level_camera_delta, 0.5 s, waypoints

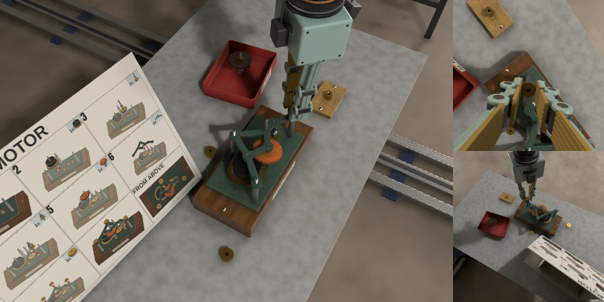R 135 688 603, 0 100 0, 25 0 -97, 24. Camera 834, 0 81 58, 100 0 0

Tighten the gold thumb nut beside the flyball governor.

R500500500500595500494
